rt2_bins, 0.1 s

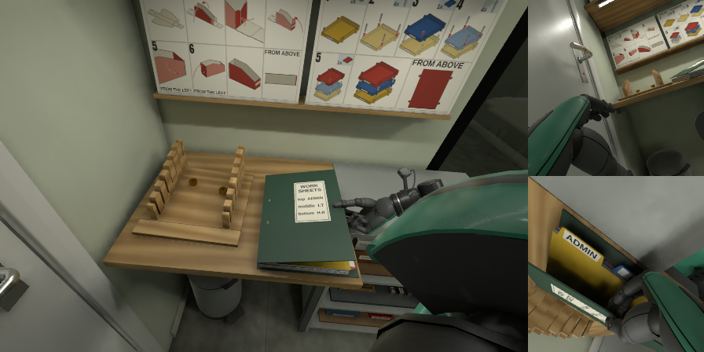R 310 -486 892, 70 72 5, 5 2 -100, 0, tips 16 38 124, 23 51 124, 8 52 124, -10 43 56, -22 41 51. L 218 199 780, 44 -68 -59, -62 25 -75, 96, tips 15 12 123, 21 -106 124, 4 -106 125, -13 -107 122, -28 -104 102. Base. Head -38 36. Camera 104 -54 1354, 59 -49 -64, -61 -79 5

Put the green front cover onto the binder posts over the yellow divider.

0 128 128 127 123 133 128 255 128 128 128 128 128 128 128 128 128 128 128 128 128 128 128 128 128 128 128 128 128 0 128 128 128 128 128 128 128 128 128 128 128 128 128 128 128 128 128 128 128 128
